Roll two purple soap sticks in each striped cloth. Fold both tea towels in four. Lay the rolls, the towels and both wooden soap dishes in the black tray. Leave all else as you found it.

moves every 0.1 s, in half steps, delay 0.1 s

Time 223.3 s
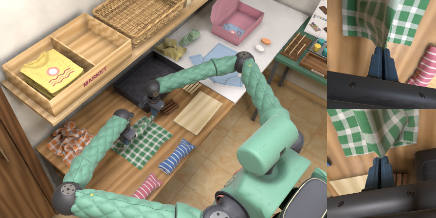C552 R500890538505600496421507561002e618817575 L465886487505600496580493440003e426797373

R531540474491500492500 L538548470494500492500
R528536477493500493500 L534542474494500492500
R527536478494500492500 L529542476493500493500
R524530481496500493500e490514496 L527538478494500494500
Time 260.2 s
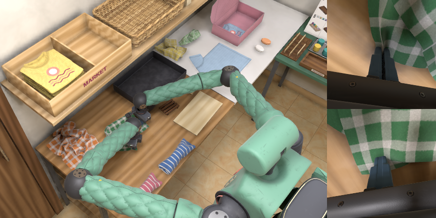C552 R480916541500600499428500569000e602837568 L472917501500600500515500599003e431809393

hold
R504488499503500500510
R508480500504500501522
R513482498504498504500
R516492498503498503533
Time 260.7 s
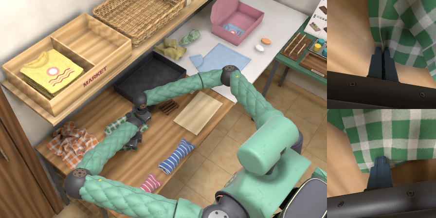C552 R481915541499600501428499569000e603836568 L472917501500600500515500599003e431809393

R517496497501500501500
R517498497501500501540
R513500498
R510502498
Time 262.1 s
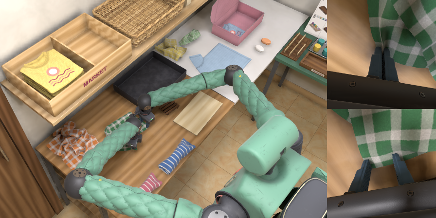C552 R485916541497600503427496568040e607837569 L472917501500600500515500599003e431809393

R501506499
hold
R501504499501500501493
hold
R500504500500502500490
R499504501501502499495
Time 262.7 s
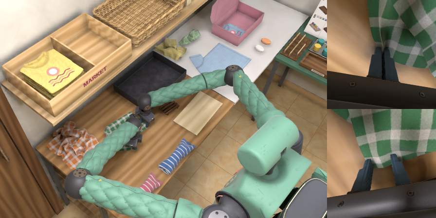C552 R485917541497600502427496568030e607837569 L472917501500600500515500599003e431809393

R499502501503500500490
R499502501
R499502501500500500496
R499504501
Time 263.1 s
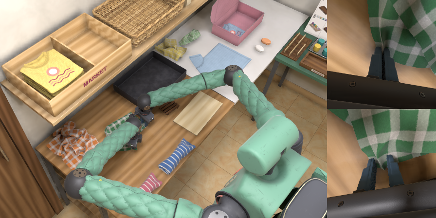C552 R485917541498600503427496568017e607837569 L472917501500600500515500599003e431809393

R499504501501500501494
R499502501501500501500
R500502500500500500497
R500504500
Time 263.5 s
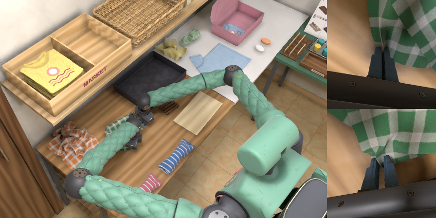C552 R484917542497600503427496568006e607837569 L472917501500600500515500599003e431809393

R500504500500500500495
R500504503
R500502503
hold
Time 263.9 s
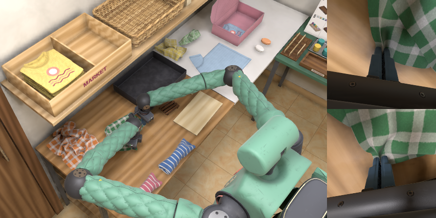C552 R484917542497600502427496568002e606837569 L472917501500600500515500599003e431809393

R500504500
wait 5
R503480497500500497500 L499480496500508500500
R504456496499500496500 L498456493500518500500
R506440494497500497500 L496440490501526499500
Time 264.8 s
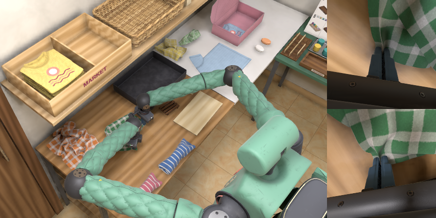C552 R484916542498600502427497568002e606837569 L472916501500600500516500599003e431809393

R510442493497500497500e493496499 L497442486500528500500e497474489
R511450491e493482502 L493448482500532500500e497476489
R513456490 L493454482500534500500e497482486
R513456490 L490458479500536500500e496486482
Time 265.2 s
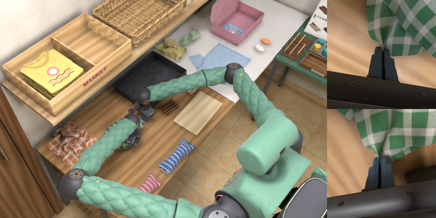C552 R485905541500600501427499568002e607833570 L471905499500600500535500593003e429802389

R515460487 L487460476500536500500e495486479
R517456488 L486456475500536500500
R521462487 L490464470500534500500
R520458486500498500500 L487460470500534500500
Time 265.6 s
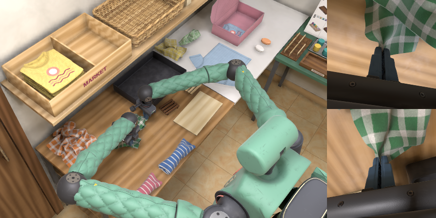C552 R488897539500600501427499568002e610828572 L468897494500600500558500581003e428797382

R521462484 L488460469500536500500
R521462484 L488460469500536500500
R521460487 L487460468499536501500e497484475
R520458488500498500500 L487460468497534500500e497484475
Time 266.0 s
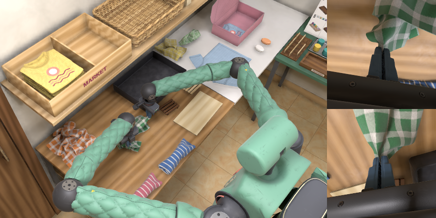C552 R492889537500600501427499568002e613825573 L466889488500600501576499564003e427794374

R521458487 L487458468499536499500e497488472
R521460484499498499500 L488462463500536500500e497492466
R521458484499498499500 L485460461500536500500e498488465
R521458484 L487458459500536500500
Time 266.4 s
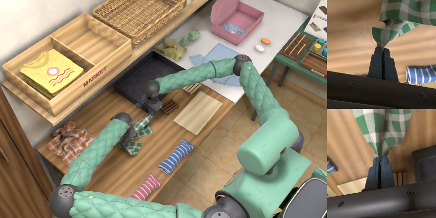C552 R496882534500600501426499567002e616821574 L463881482500600500590500543003e426789366

R522460486500498500500 L488458461500534500500
R522460486 L488460458500534500500
R522460486500498500500 L488460458499534501500
R524460484e506482503 L488460455499536501500
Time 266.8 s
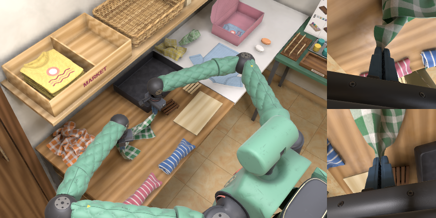C552 R500873531500600501425499566002e619818575 L460873473500600500598499520003e426786355

R525462483500498500500 L491462455500536500500
R528460483 L490462453500536500500
R527462481499498499500 L491462452500536500500e504492456
R528462480 L492462448499536499500e505490455
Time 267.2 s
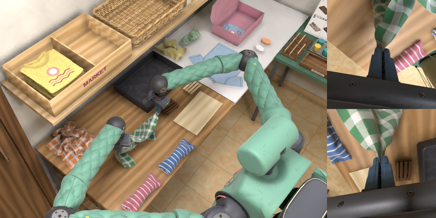C552 R505866528499600501424499565002e622814576 L457866464500600500600500494003e426784344

R531464480500498500500 L492462445499534499500
R532462478 L494464444499534501500
R532464478500498500500 L496464443499536501500
R531466477 L499466446500536500500
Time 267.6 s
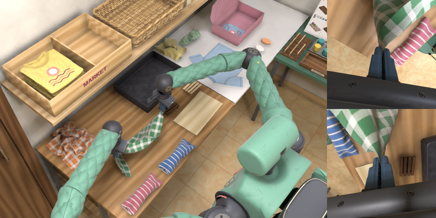C552 R511859524499600501424499565002e626811576 L455859453500600500595500470003e428783331

R531470480 L504470450500536500500
R531476480 L508474460500530500500
R529480481 L511478466499526501500
R529482481 L514482472500522500500e505496483
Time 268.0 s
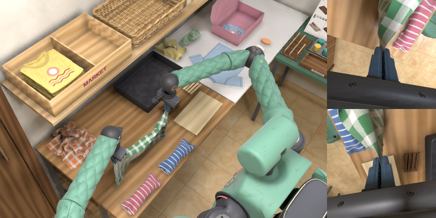C552 R517853520499600501423499564002e629809577 L455853443500600500585500447003e430783320

R528484483 L517484474500520500500
R520490488 L513490484499512499500
R510496496499498499500
hold
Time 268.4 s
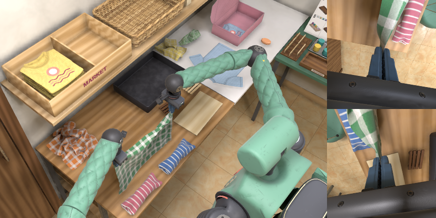C552 R522850517499600501423499564002e631808577 L457850438500600500577500437003e432783315

hold
L503496500
hold
L506494500
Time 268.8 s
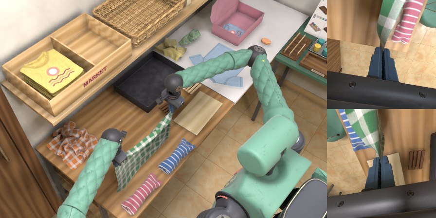C552 R521851517500600500423500564002e631808577 L457851438501600500577499437003e432783315

R506496500 L507494501
L506496500
hold
hold
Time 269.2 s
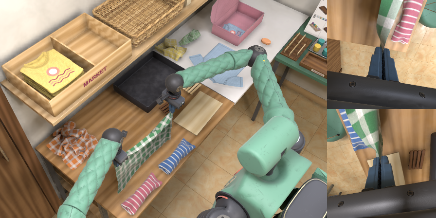C552 R522850517500600500423500564002e632808577 L458850438501600500577499437003e432782316

hold
hold
hold
hold
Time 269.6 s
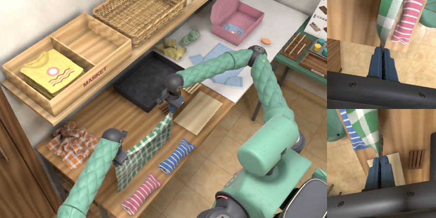C552 R522850517500600500423500564002e632808577 L458850438501600500577499437003e432783315

hold
hold
hold
hold
